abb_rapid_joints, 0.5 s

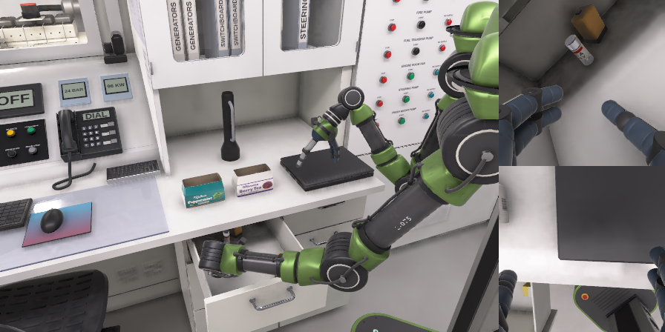R joints 9 3 139 36 -107 139, 454 -218 297, 15 -1 -99, -63 -77 -8, 126, tips 0 -75 146, 12 74 147, -12 74 147. L joints 5 23 59 37 -91 -29, 656 106 61, 53 -67 -51, -78 -15 -61, 38, tips 0 28 145, 12 -27 146, -12 -27 146. Torso joints 506. Camera 193 867 903, 38 -78 -50, -91 -42 -2
T_ROB_R: MoveAbsJ [9.5,2.8,139.0,36.2,-106.6,139.0], vmax, fine, tool0;
T_ROB_R: g_MoveTo 126.1;
T_ROB_R: Set_thumb [0.0,-74.9,145.6];
T_ROB_R: Set_index [11.5,73.7,146.7];
T_ROB_R: Set_middle [-11.5,73.7,146.7];
T_ROB_L: MoveAbsJ [5.1,22.6,58.8,37.0,-91.4,-28.8], vmax, fine, tool0;
T_ROB_L: g_MoveTo 38.3;
T_ROB_L: Set_thumb [0.0,28.4,145.1];
T_ROB_L: Set_index [11.5,-26.8,146.3];
T_ROB_L: Set_middle [-11.5,-27.3,146.4];
Set_torso [505.9];

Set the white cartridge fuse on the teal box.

T_ROB_R: Set_thumb [0.0,-74.8,145.6];
T_ROB_R: Set_index [11.5,73.6,146.8];
T_ROB_R: Set_middle [-11.5,73.6,146.8];
T_ROB_L: MoveAbsJ [0.5,25.9,41.7,57.4,-76.7,-18.9], vmax, fine, tool0;
T_ROB_L: g_MoveTo 38.0;
T_ROB_L: Set_index [11.5,-26.8,146.2];
T_ROB_L: Set_middle [-11.5,-27.4,146.3];
